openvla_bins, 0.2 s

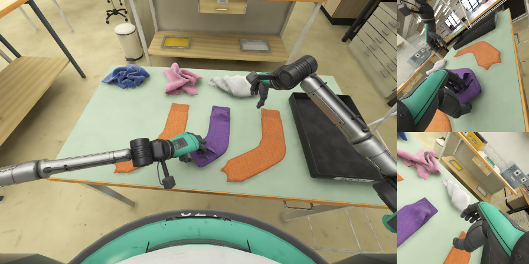R 218 -127 620, 0 54 84, -7 -84 54, 54, tips 15 12 124, 21 81 126, 4 81 126, -13 82 122, -28 84 109. L -11 84 598, 22 41 89, -82 58 -6, 40, tips 15 -19 124, 21 -74 126, 4 -74 126, -12 -75 122, -28 -77 109. Base. Head 0 54. Camera 1370, 0 -54 -84

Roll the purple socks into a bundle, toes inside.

128 128 128 128 128 128 144 128 128 128 128 128 128 128 128 128 128 128 128 128 128 128 129 127 129 128 128 128 79 128 124 128 128 133 128 128 133 128 128 132 128 128 132 128 128 128 128 128 128
